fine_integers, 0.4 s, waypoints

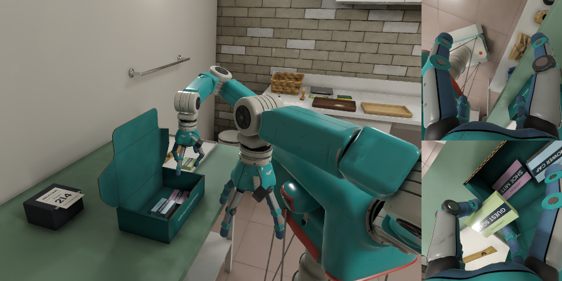R 397 -276 123, 1 -1 -100, 86 -52 1, 42, tips 0 -28 123, 86 0 115, 0 28 123, -86 0 116. L 351 170 225, 1 0 -100, 87 50 1, 126, tips 0 73 123, 73 0 123, 0 -73 123, -73 0 123. Base. Camera 557 637 605, -23 -89 -40, -97 25 2
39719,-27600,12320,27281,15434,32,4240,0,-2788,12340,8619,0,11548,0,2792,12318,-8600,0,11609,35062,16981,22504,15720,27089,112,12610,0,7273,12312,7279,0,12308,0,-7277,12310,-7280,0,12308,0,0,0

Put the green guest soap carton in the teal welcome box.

48870,-18657,11656,27764,14568,104,2775,0,-2384,12232,8695,0,11530,0,2183,12161,-8598,0,11609,35068,17005,22509,15720,27087,102,12610,0,7273,12312,7279,0,12308,0,-7277,12310,-7280,0,12308,-21,0,5
